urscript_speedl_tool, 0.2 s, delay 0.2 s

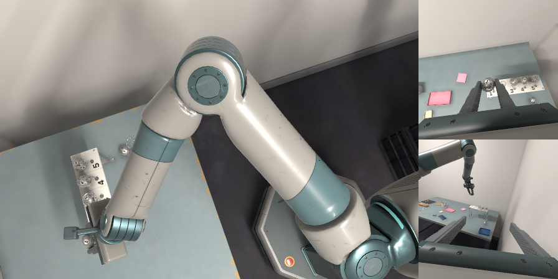R 260 824 621, -81 27 -53, -54 1 84, 128. L -293 970 -39, -49 85 -17, -33 0 94, 38. Camera 1349, 0 98 21, 100 0 0

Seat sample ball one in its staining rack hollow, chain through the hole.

speedl(in_tool([0.000, 0.000, 0.000, 0.00, 0.00, 0.00]), a=5) # right
rq_move(0) # right
speedl(in_tool([-0.007, 0.015, 0.011, 0.00, 0.00, 0.00]), a=5) # left
rq_move(188) # left
